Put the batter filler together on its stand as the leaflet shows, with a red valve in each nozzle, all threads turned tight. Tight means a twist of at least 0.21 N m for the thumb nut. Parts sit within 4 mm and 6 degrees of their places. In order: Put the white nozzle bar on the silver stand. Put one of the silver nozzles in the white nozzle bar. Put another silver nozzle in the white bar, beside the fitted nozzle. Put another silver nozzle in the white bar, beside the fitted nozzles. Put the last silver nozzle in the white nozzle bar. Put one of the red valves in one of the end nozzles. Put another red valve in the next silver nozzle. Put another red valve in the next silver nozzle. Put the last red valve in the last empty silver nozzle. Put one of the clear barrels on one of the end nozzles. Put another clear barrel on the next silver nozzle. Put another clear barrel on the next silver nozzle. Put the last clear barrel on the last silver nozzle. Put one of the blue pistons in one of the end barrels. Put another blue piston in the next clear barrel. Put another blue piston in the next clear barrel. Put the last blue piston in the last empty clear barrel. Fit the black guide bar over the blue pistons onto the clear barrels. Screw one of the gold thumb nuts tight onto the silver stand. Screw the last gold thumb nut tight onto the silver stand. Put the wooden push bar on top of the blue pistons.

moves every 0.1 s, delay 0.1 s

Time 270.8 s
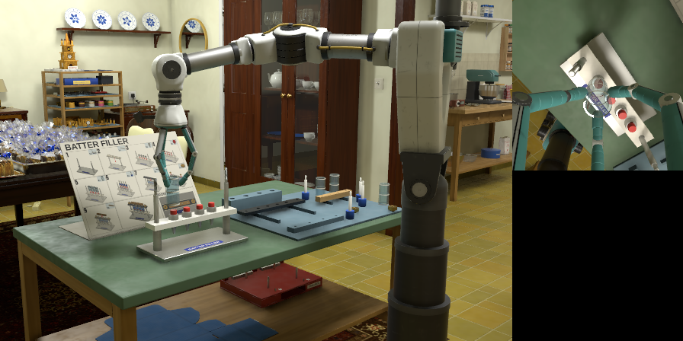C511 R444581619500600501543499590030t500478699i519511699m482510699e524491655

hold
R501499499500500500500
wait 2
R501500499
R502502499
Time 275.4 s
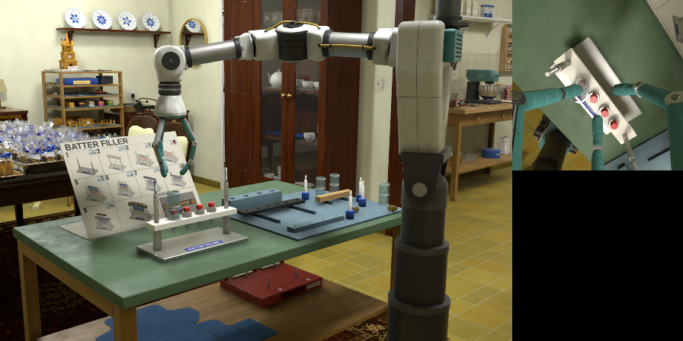C511 R442574630499600500542500591046t500471699i525514699m475515700e526488659

R536496552e531491548
R544503554e538491552
R549507556
R551508555500500499500
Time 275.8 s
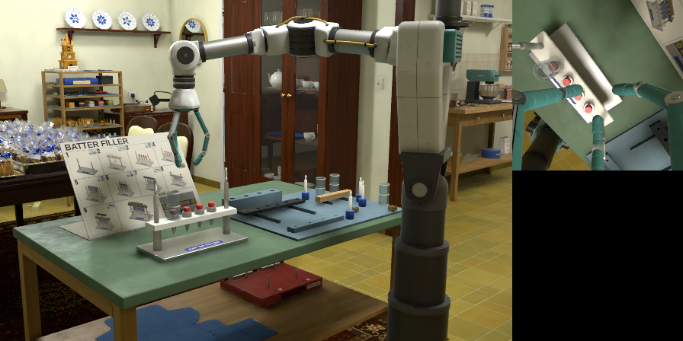C511 R451572646499600501542500591046t500471699i525514699m475515700e536485674

R553510555
R552510555
R552509555
R552509555
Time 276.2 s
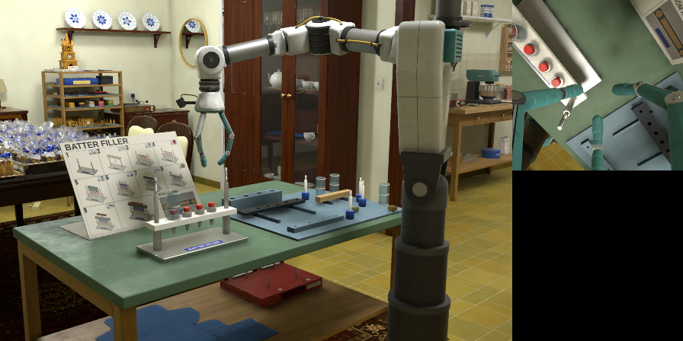C511 R467575664499600501542500591046t500471699i525514699m475515700e551484690

R552509555
R552510555e553506530
R552510555e555506527
R552509555e553505523
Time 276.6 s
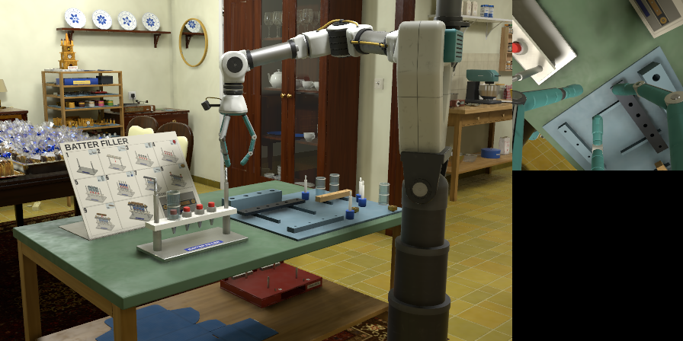C511 R483578682499600500542500591046t500471699i525514699m475515700e569485702

R552509556e553506520
R552509556
R551509555
R552509555
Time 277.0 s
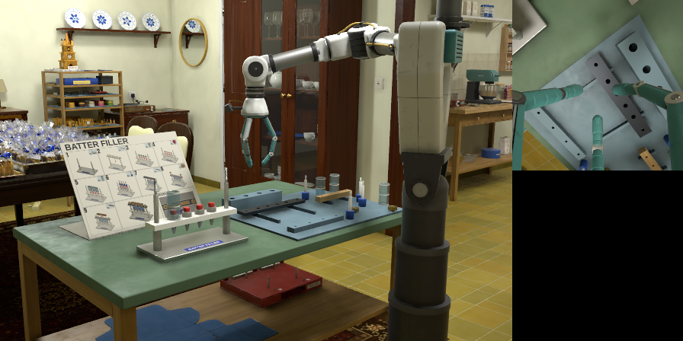C511 R499581700499600500542500591046t500471699i525514699m475515700e586486709

R552510555
R552510556
R552509556e544507504
R552509556
